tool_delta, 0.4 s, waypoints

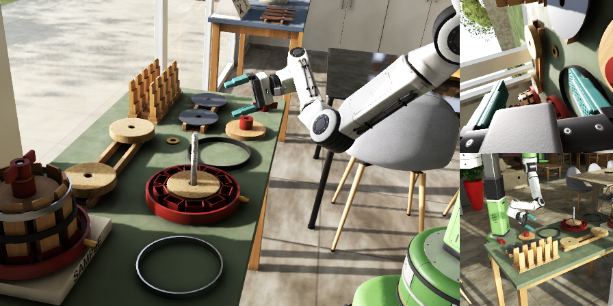R 45 567 1434, -92 31 -22, 31 95 7, 91. Base. Camera 692, 3 47 88, 100 -7 0

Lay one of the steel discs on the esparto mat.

R584526503492513504500 B500500500
